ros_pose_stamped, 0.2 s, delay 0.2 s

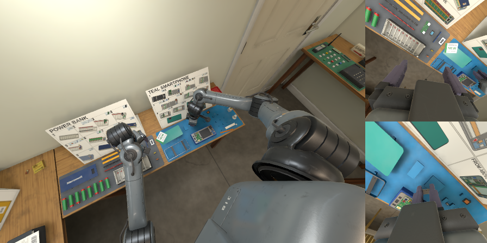R 369 -378 48, 0 0 -100, 45 -89 0, 19. L 462 -30 241, 0 0 -100, 0 -100 0, 94. Base. Head -52 66. Camera 197 -47 902, 25 -32 -91, -79 -62 0
right_pose: {position: {x: 0.3686, y: -0.3778, z: 0.0482}, orientation: {x: 0.973, y: 0.230, z: 0.002, w: 0.001}}
right_gripper: {position: 0.0191}
left_pose: {position: {x: 0.4624, y: -0.0305, z: 0.2412}, orientation: {x: 1.000, y: 0.000, z: 0.000, w: 0.000}}
left_gripper: {position: 0.0940}
base: {forward: 0.0000, left: 0.0000, turn_left: 0.000}
head: {pan: -0.906, tilt: 1.152}

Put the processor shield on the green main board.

right_pose: {position: {x: 0.3158, y: -0.3431, z: 0.0535}, orientation: {x: 0.998, y: -0.067, z: 0.000, w: 0.000}}
right_gripper: {position: 0.0150}
left_pose: {position: {x: 0.4623, y: -0.0302, z: 0.2411}, orientation: {x: 1.000, y: 0.000, z: 0.000, w: 0.000}}
base: {forward: 0.0000, left: -0.0001, turn_left: 0.000}
